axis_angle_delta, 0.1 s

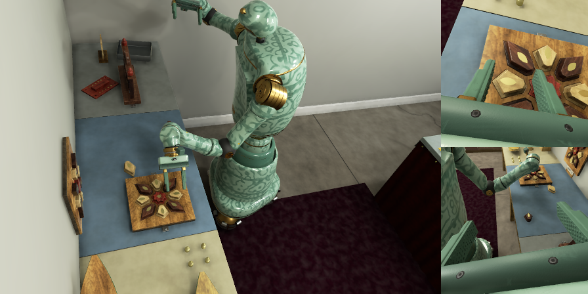R 396 -228 387, 0 92 -40, 97 10 23, 110. L 477 473 68, -8 80 -60, 99 10 1, 53. Base. Camera 571 1239 1161, -20 -65 -73, -98 14 14

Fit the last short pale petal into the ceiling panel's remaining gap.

right position: 0.0 0.0 0.0
left position: -0.9 -0.5 4.1; rotation: 0.01 0.01 -1.00 6.0; gripper: 9.3
base: 0.0 0.0 0.0
